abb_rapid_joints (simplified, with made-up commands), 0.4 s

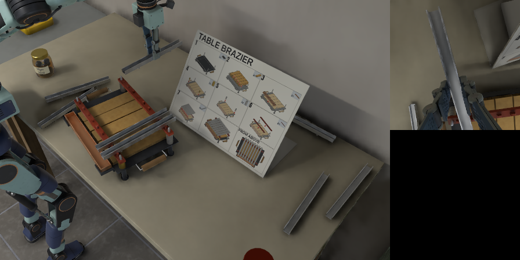R joints 64 54 65 71 -48 80 1, 549 -304 196, 4 0 -100, -9 -100 0, 21. Torso joints 415. Base. Camera -168 -1172 963, 51 47 -72, 68 -73 1
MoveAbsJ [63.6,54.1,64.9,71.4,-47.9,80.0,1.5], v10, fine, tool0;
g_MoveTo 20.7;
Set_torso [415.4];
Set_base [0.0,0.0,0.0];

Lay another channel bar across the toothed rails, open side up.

MoveAbsJ [79.6,49.8,68.0,83.4,-46.0,75.1,-2.1], v300, fine, tool0;
g_MoveTo 9.8;
Set_base [0.0,-0.2,0.0];
